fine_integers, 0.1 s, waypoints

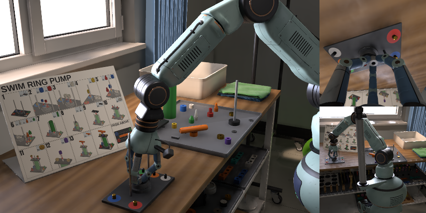R 461 309 48, 15 4 -99, 82 56 15, 13, tips 0 -13 144, 13 9 146, -13 8 145. Base. Camera 119 1156 565, 30 -90 -32, -95 -31 0
46083,30915,4817,14199,26759,1638,1336,0,-1313,14401,1302,854,14588,-1301,812,14535,0,0,0

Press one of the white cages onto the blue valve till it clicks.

46214,30972,3468,14226,26737,1549,1519,0,839,13142,-1692,-974,12183,1709,-1011,12228,20,-15,1
